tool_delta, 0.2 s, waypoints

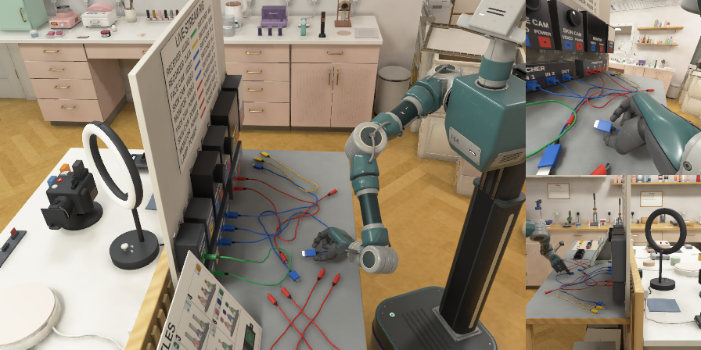R 124 951 948, -62 75 23, -6 -33 94, 12, tips 15 28 124, 15 66 125, 6 44 74, -10 40 66, -21 39 60. Base. Camera 972, -2 58 81, 100 3 0

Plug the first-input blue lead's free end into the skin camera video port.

R499501500500500500501t500500500i500500500m500500500l500500500 B500500500
